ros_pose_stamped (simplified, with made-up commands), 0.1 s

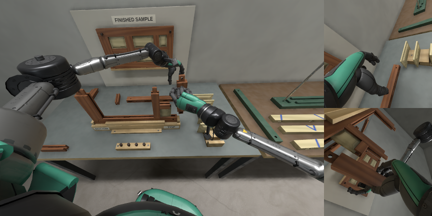R 509 64 1032, 96 29 -1, -28 96 2, 35, tips 14 26 126, 24 75 125, 4 77 125, -10 40 66, -22 39 60. L 671 130 994, 16 -9 -98, -86 48 -18, 79, tips 15 0 125, 24 -93 125, 6 -93 125, -10 -40 66, -21 -39 60. Base. Head 18 41. Camera 122 26 1326, 65 23 -72, 31 -95 -3
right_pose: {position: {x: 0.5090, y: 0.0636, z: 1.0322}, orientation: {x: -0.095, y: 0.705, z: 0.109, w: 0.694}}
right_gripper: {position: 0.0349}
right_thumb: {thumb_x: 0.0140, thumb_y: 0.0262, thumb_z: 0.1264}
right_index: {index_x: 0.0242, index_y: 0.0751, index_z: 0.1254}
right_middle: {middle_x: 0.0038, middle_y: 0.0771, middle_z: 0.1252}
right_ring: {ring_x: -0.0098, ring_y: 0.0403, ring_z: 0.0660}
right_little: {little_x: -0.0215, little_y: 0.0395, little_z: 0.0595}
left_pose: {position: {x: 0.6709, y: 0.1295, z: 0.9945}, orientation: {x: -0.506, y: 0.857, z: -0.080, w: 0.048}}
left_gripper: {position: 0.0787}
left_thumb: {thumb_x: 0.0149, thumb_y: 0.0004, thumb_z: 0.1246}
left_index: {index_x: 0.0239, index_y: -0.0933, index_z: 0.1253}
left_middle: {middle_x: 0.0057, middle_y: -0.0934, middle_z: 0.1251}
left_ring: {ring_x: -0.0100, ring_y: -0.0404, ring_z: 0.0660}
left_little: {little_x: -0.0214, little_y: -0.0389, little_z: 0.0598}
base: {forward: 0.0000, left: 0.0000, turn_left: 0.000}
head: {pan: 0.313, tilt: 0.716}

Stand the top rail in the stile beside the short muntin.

right_pose: {position: {x: 0.5082, y: 0.0666, z: 1.0240}, orientation: {x: -0.093, y: 0.699, z: 0.118, w: 0.699}}
right_gripper: {position: 0.0201}
right_thumb: {thumb_x: 0.0147, thumb_y: 0.0504, thumb_z: 0.1199}
right_index: {index_x: 0.0230, index_y: 0.0649, index_z: 0.1236}
right_middle: {middle_x: 0.0040, middle_y: 0.0664, middle_z: 0.1224}
right_ring: {ring_x: -0.0098, ring_y: 0.0403, ring_z: 0.0661}
right_little: {little_x: -0.0214, little_y: 0.0395, little_z: 0.0596}
left_pose: {position: {x: 0.6707, y: 0.1293, z: 0.9947}, orientation: {x: -0.506, y: 0.857, z: -0.080, w: 0.048}}
left_gripper: {position: 0.0786}
left_thumb: {thumb_x: 0.0149, thumb_y: -0.0005, thumb_z: 0.1241}
left_middle: {middle_x: 0.0057, middle_y: -0.0936, middle_z: 0.1251}
left_little: {little_x: -0.0214, little_y: -0.0389, little_z: 0.0597}
head: {pan: 0.311, tilt: 0.716}
